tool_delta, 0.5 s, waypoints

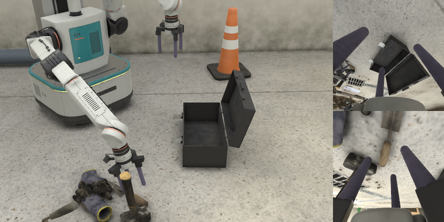R -162 946 1027, 20 97 -11, -36 18 92, 78. L 13 624 1669, 0 100 0, 71 0 70, 116. Camera 1023, -1 51 86, 100 3 0

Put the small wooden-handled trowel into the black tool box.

R500499555500500500500 L500500500500500500500
